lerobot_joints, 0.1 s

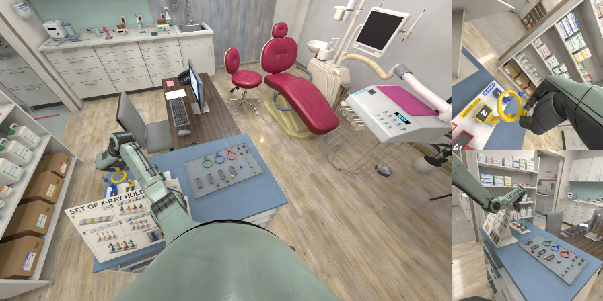R joints -43 40 70 29 -78 -69, 540 567 182, 27 13 -95, -31 95 4, 3, tips 20 40 149, 22 71 150, 8 53 83, -14 49 74. Torso joints 746. Base. Camera 107 2 871, 64 2 -77, 3 -100 0
{"j1.pos": -43.2, "j2.pos": 39.7, "j3.pos": 70.1, "j4.pos": 28.7, "j5.pos": -78.2, "j6.pos": -68.5, "grip.pos": 3, "thumb_x.pos": 19.6, "thumb_y.pos": 40.1, "thumb_z.pos": 148.9, "index_x.pos": 21.5, "index_y.pos": 71.2, "index_z.pos": 150.4, "middle_x.pos": 8.0, "middle_y.pos": 53.1, "middle_z.pos": 83.2, "ring_x.pos": -13.7, "ring_y.pos": 49.5, "ring_z.pos": 74.4, "t1.pos": 745.9, "forward.pos": 0.0, "left.pos": 0.0, "turn_left.pos": 0.0}

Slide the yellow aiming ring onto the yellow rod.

{"j1.pos": -43.6, "j2.pos": 39.0, "j3.pos": 71.2, "j4.pos": 27.4, "j5.pos": -77.5, "j6.pos": -66.3, "grip.pos": 0, "thumb_x.pos": 20.3, "thumb_y.pos": 44.3, "thumb_z.pos": 147.7, "index_x.pos": 22.2, "index_y.pos": 66.5, "index_z.pos": 149.2, "middle_x.pos": 8.0, "middle_y.pos": 53.0, "middle_z.pos": 83.0, "ring_x.pos": -13.7, "ring_y.pos": 49.5, "ring_z.pos": 74.3, "t1.pos": 745.9, "forward.pos": 0.0, "left.pos": 0.0, "turn_left.pos": 0.0}
